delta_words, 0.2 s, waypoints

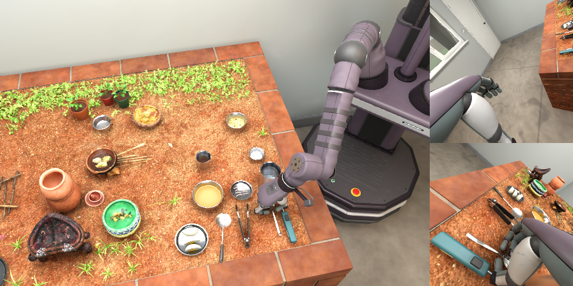R 190 1162 560, 14 99 3, -97 14 -22, 7, tips 17 25 122, 16 59 123, 7 35 80, -9 32 70, -22 32 63. L 711 899 441, 0 100 0, 55 0 83, 114, tips 15 24 137, 21 -109 141, 4 -109 141, -13 -110 136, -28 -111 118. Camera 1905, 0 81 59, 100 0 0

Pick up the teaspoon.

R right 0 close 7t500505500i500494500m500501500r500500500l499499500 L right 0
